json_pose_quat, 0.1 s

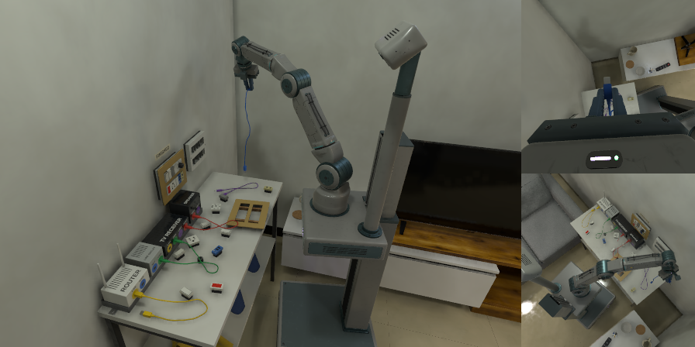R 452 -459 530, -12 -38 -92, -96 29 0, 14. Camera 262 1116 961, 7 -86 -51, -100 -9 1
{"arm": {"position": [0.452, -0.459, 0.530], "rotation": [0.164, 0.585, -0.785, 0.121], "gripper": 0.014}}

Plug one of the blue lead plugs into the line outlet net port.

{"arm": {"gripper": 0.000}}
